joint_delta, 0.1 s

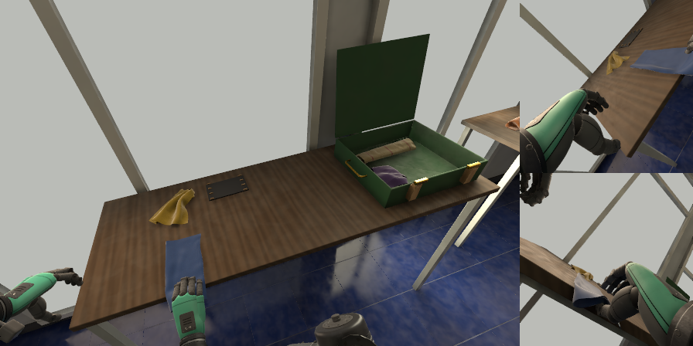R joints 34 34 -92 103 -65 -82 110, 442 -50 23, 83 0 -55, 55 0 83, 27, tips 15 24 124, 21 67 126, 4 65 125, -12 66 122, -28 67 109. L joints 19 64 -28 118 52 -48 17, 481 229 98, 14 -7 -99, -90 41 -16, 65, tips 15 -6 124, 21 -87 125, 4 -87 125, -12 -87 122, -28 -90 109. Torso joints 325. Base. Camera 60 -213 700, 75 -17 -63, -29 -95 -8

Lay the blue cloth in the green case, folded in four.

R498500500499502501499491t500504500i500494500m500495500r500495500l500495500 L500500500500500500500501t500500500i500500500r500500500l500501500 B500500500
